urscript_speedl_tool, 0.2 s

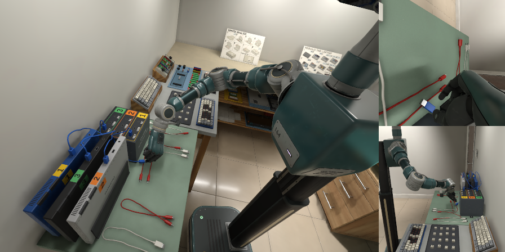R -83 664 479, -57 82 -9, 41 18 -89, 10, tips 14 29 124, 15 65 126, 6 43 74, -10 40 66, -21 39 59. Base. Camera 716, 11 68 73, 99 -16 0

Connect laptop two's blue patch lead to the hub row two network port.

speedl(in_tool([0.002, 0.002, 0.001, -0.01, 0.00, -0.02]), a=5)
rq_move(228)
set_thumb([0.000, 0.000, 0.000])
set_index([0.000, 0.000, 0.000])
set_middle([0.000, 0.000, 0.000])
set_ring([0.000, 0.000, 0.000])
set_little([0.000, 0.000, 0.000])
set_base([0.000, 0.000, 0.00])
